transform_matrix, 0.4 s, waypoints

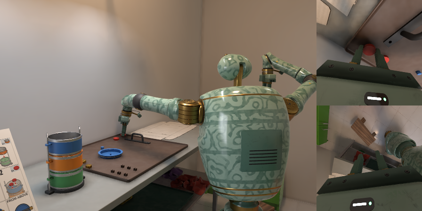R 465 -354 307, -1 0 -100, -100 -1 1, 36. L 642 523 32, 2 15 -99, -99 17 1, 35. Base. Camera -1077 580 462, 98 -16 -14, -16 -99 1
right matrix: 0.005 -1.000 -0.008 0.465 -1.000 -0.005 -0.002 -0.354 0.002 0.008 -1.000 0.307; gripper: 0.036
left matrix: -0.167 -0.986 0.020 0.642 -0.974 0.168 0.153 0.523 -0.154 0.006 -0.988 0.032; gripper: 0.035
base: 0.000 0.000 0.000

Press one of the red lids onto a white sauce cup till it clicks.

right matrix: 0.005 -1.000 -0.007 0.464 -1.000 -0.005 -0.002 -0.354 0.002 0.007 -1.000 0.308
left matrix: 0.190 -0.981 -0.032 0.616 -0.969 -0.193 0.152 0.506 -0.156 0.002 -0.988 0.093; gripper: 0.029
base: 0.000 0.000 -0.001
